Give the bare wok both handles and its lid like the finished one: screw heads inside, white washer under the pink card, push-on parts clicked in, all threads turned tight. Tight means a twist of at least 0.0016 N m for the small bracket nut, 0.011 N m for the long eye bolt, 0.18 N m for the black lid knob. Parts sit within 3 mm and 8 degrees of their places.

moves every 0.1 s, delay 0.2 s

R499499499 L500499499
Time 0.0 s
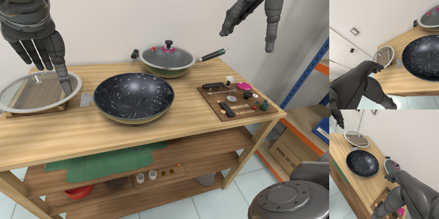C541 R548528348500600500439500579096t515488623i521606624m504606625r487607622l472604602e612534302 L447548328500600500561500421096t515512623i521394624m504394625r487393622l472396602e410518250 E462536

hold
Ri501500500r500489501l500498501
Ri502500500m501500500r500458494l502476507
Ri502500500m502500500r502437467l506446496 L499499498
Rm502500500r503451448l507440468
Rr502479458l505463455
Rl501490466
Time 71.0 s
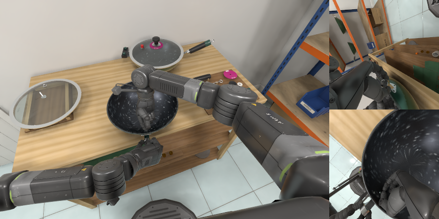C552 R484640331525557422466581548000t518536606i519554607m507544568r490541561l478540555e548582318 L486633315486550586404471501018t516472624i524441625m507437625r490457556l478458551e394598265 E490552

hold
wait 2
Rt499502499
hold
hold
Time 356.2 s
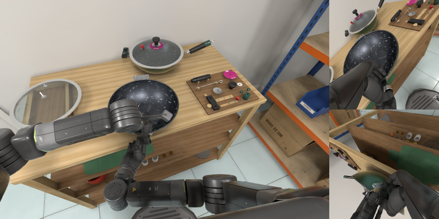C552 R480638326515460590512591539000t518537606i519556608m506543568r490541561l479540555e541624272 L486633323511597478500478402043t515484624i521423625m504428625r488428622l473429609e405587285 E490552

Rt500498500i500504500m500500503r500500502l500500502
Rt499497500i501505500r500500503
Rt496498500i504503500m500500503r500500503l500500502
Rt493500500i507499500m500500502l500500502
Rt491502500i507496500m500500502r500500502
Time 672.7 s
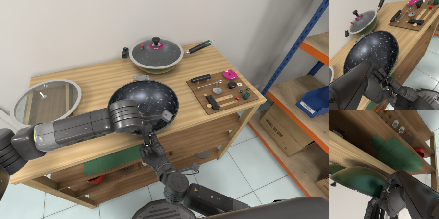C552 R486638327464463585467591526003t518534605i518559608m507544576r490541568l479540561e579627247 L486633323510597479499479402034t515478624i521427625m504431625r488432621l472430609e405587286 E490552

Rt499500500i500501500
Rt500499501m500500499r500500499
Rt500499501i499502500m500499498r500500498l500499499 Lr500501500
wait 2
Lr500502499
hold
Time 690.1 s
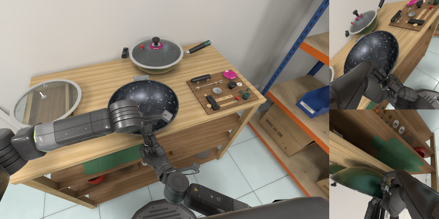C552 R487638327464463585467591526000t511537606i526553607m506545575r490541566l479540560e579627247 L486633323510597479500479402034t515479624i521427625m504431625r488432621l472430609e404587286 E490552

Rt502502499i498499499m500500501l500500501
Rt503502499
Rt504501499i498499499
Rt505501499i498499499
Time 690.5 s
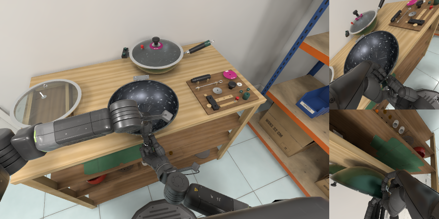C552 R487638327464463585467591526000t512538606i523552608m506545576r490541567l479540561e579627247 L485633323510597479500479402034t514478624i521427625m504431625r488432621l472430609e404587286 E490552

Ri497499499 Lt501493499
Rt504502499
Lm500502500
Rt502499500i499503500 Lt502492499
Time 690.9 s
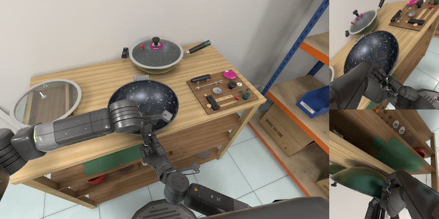C552 R487638327464463586467591526000t517536606i520553608m506545576r490541567l479540561e579627247 L485633323510597479500479402034t514479624i521427625m504431625r488432621l472430609e404587286 E490552

Rt500496500i499506500
Rt500495500i499507500
Rt498497500i501505501
Rt494499500i505501500
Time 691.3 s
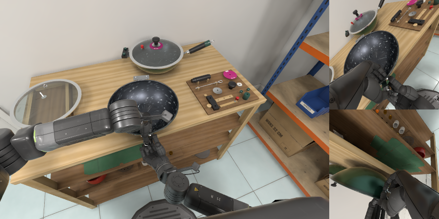C552 R487638327464463585467591526001t519535605i519556607m506545576r490541567l479540561e579627247 L486633323510597479499479402034t514479624i521427625m504431625r488432621l472430609e404587285 E490552

Rt491501500i508498500
Rt492502500i507497500
Rt496502500i503496500
Rt500504500i499495500
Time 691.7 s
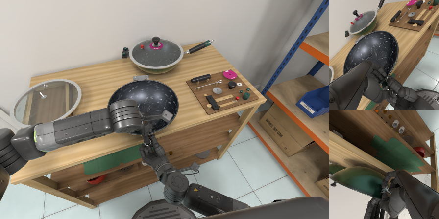C552 R487638327464463585467591526003t511534605i525558608m506545576r490541567l479540561e579627247 L486633323510597479499479402034t515478624i521427625m504431625r488432621l472430609e405587286 E490552

Rt502506499i496494499
Rt503505500
Lm500503499
Rt502502499i498499499
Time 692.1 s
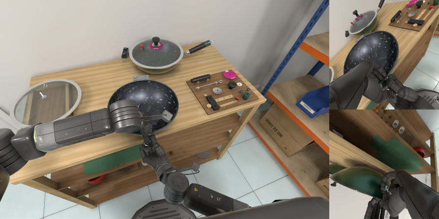C552 R487638327464463585467591526000t512537606i524552607m506545576r490541567l479540561e579627247 L486633323510597479499479402034t515478624i521427625m504431625r488432621l472430609e404587286 E490552

Rt503502499 Lt502493499
Ri498499499r500500501
Rt504501499i497499499
Rt504501499
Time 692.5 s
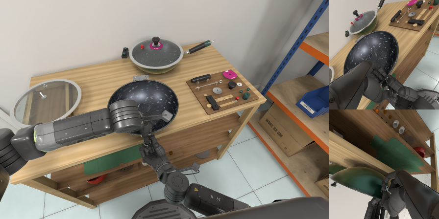C552 R487638327464463585467591526000t513538606i523552608m506545576r490541567l479540561e579627247 L485633323510597479499479402034t515478624i521427625m504431625r488432621l472430609e404587286 E490552

Rt505502499i498499499
Lt502492499
Lm500502500
Rt501500499i499501500
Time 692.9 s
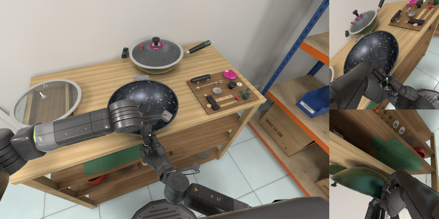C552 R487638327464463586467591526000t517536606i520553608m506545576r490541568l479540561e579627247 L485633323510597479499479402034t514479624i521427625m504431625r488432621l472430609e404587285 E490552

Rt500497499i499505500
Rt500495500i499507501 Lt503492499
Ri499506501
hold
Rt499499500i500501500 Lt501493499m500503499
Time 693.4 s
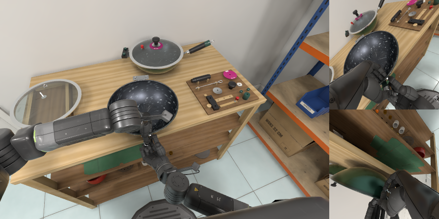C552 R487638327464463585467591526001t519535605i519557607m506545576r490541568l479540561e579627247 L486633323510597479499479402034t515479624i521427625m504431625r488432621l472430609e404587286 E490552

hold
Rt500500501
Rt500499501i500502500m500499499r500500499
Rt499499501i499502500r500500498l500499499
Rm500499498
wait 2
Lt500493499
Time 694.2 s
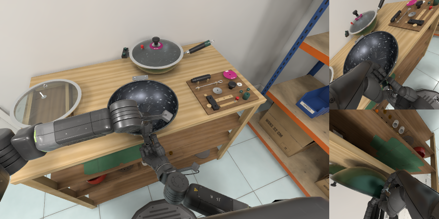C552 R487638327464463585467591526006t517532606i518562608m506544574r490541566l478539560e579627247 L486633323511597479499479402034t515478624i521427625m504431625r488432621l472430609e405587286 E490552

hold
hold
hold
hold
hold
hold
hold
hold
hold
hold
hold
hold
Lt499493499
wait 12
Lr499501500
hold
hold
hold
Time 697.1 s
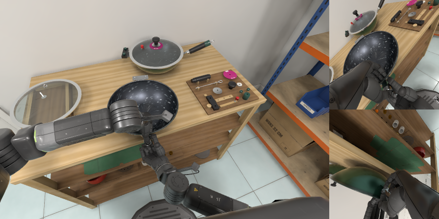C552 R487638327464463585467591526006t517532606i518562608m506544574r490541566l478539560e579627247 L486633323511597479499479402034t515478624i521427625m503431625r487432622l472430609e405587286 E490552

hold
R501502494
R503505489
R502504491
R501501497
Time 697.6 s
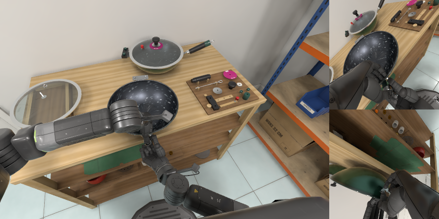C552 R487638325464463585467591526006t517532606i518562608m506544574r490541566l478539560e579627246 L486633323511597479499479402034t515478624i521427625m503431625r487432622l472430609e405587285 E490552

Lt499493499r501502499
hold
Lr500501500
hold
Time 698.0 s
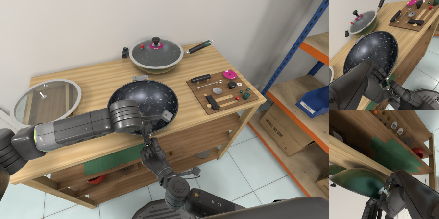C552 R487639324464463585467591526006t517532606i518562608m506544574r490541566l478539560e580627245 L486633323511597479499479402034t515478624i521427625m503431625r488432621l472430609e405587286 E490552

hold
hold
hold
hold
hold
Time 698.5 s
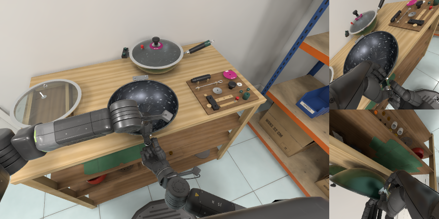C552 R487639324464463585467591526006t517532606i518562608m506544574r490541566l478539560e580627244 L486633323511597479499479402034t515478624i521427625m503431625r487432622l472430609e405587286 E490552

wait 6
Lm501503499
hold
hold
hold
Lr500502499
hold
hold
Lm500503499r501501500
hold
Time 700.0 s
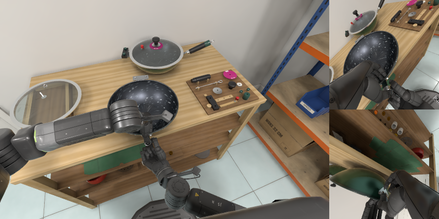C552 R487639324464463585467591526006t517532606i518562608m506544574r490541566l478539560e580627245 L486633323511597479499479402034t515478624i521427625m504431625r487432621l472430609e405587286 E490552

hold
Lr500501500
hold
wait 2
Lt499493499
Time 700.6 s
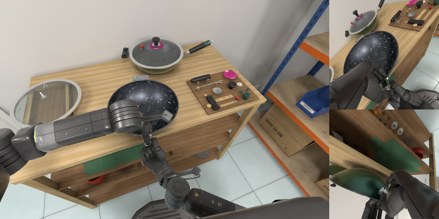C552 R487639324464463585467591526006t517532606i518562608m506544574r490541566l478539560e580627245 L486633323511597479499479402034t515478624i521427625m504431625r488432621l472430609e405587286 E490552

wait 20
R502502495
R506505488e507498493
R514510478e515495485
R523512473e522491480
R538511478e535484482
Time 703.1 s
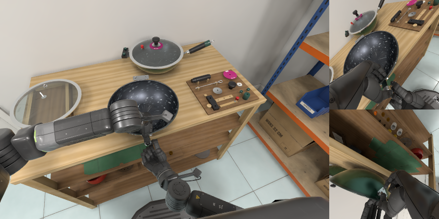C552 R488640322464463585467591526006t517532606i518562608m506544574r490541566l478539560e581626243 L486633323511597479499479402034t515478624i521427625m504431625r488432621l472430609e405587286 E490552

R552506489e545477491
R560500496 Lt500493499
R560494499
R556485501
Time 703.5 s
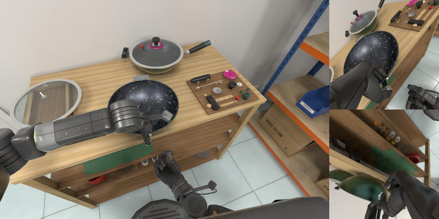C552 R503644313464463586467591526006t517532606i518562608m506544574r490541566l478539560e595620237 L486632323511597479499479402034t515478624i521427625m504431625r488432621l472430609e405587286 E490552

R554476503
R552471504
R551470505500501501500
R547472510498504504500
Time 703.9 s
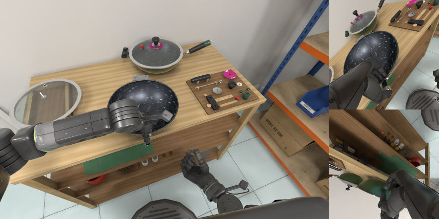C552 R527639313464463585467591525006t517532606i518562608m506544574r490541566l478539560e615603237 L486632323510597479499479402034t515478624i521427625m504431625r488432621l472430609e404587286 E490552

R543476516495507507500
R531483521491510511500
R520490524488512515500
R512494525487513516500
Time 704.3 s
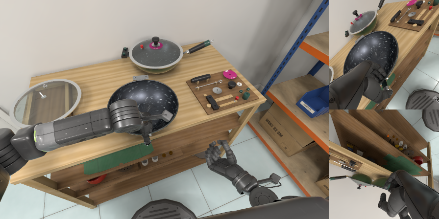C552 R550627318472466589462590522006t517532606i518562608m506544574r490541566l478539560e631578246 L486632323510597479500479402034t515478624i521427625m504431625r488432621l472430609e404587286 E490552

R512495526487514516500
R512495527487514516500
R512495527487513516500
R512494526487513515500
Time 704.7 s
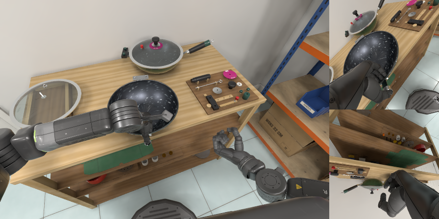C552 R556625327493477597448584516006t517532606i518562608m506544574r490541566l478539560e631576248 L486632323510597479499479402034t515478624i521427625m504431625r488432621l472430609e404587286 E490552

R513494526487513515500
R512494526487513516500
R513494526487513516500
R512497524486512516500
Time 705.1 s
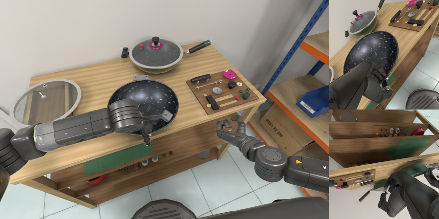C552 R563624339515497599432573512006t517532606i518562608m506544574r490541566l478539560e632574254 L486632323510597479499479402034t515478624i521427625m504431625r488432621l472430609e404587286 E490552

R511498523486513516500
R509500521487513516500
R508502519487513516500
R509503519486513516500
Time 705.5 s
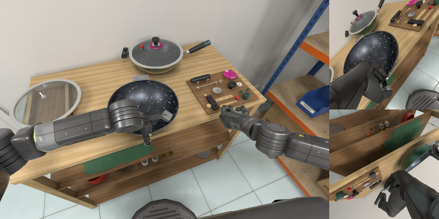C552 R570623350532524591418555515006t517532606i518562608m506544574r490541566l478539560e631572260 L486632323510597479499479402034t515478624i521427625m504431625r488432621l472430609e404587285 E490552

R510503519486513515500
R510503519487513515500
R509503519487513516500
R509503519487512516500
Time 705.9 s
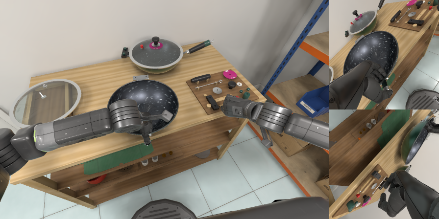C552 R574626358540549577411539522006t517532606i518562608m506544574r490541566l478539560e630574265 L486632323510597479499479402034t515478624i521427625m504431625r488432621l472430609e404587285 E490552

R510503519487513516500
R510503519487513516500
R510503519487513516500
R510503520487513516500
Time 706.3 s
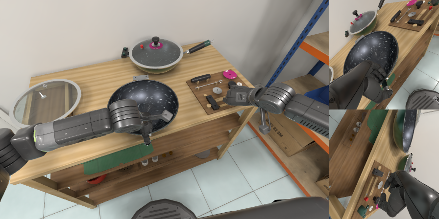C552 R578628364540569561408525531006t517532606i518562608m506544574r490541566l478539560e628575269 L486632323510597479499479402034t515478624i521427625m504431625r488432621l472430609e404587285 E490552

R511504520487513516500
R511504519487513516500
R511503519487513515500
R511503519487512515500
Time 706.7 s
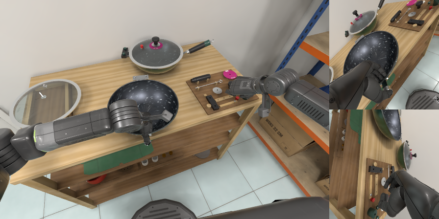C552 R583631373529588536412510547006t517532606i518562608m506544574r490541566l478539560e622581277 L486632323510597479499479402034t515478624i521427625m504431625r488432621l472430609e404587285 E490552

R510505518488511514500
R508515513491509511500
R505525508494507507500
R503525503497504504500
